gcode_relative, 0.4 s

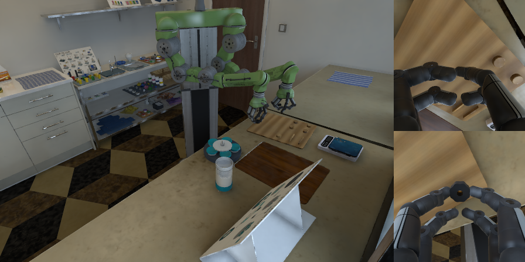R 360 283 67, 0 -1 -100, 26 -97 1, 23, tips 18 -18 147, 18 21 146, -18 11 143, -18 -9 143. L 333 452 92, 0 -1 -100, 10 99 -1, 0, tips 0 0 146, 18 -11 108, -18 -11 108, -18 11 108. Base. Camera 1500 -190 759, -84 8 -54, 13 99 -5

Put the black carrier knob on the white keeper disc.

T1 G91 G1 X3.0 Y-3.3 Z-0.3 A0.3 B0.2 C0.0 S7.6
T1 M100 (thumb) 0.0 1.4 -0.6
T1 M100 (index) 0.0 -3.0 -1.0
T1 M100 (middle) 0.0 -1.8 -1.0
T1 M100 (ring) 0.0 2.6 -0.1
T2 G91 G1 X3.2 Y-3.2 Z0.3 A0.2 B0.1 C0.0 S0.0
M100 (base) 1.4 -1.7 0.0
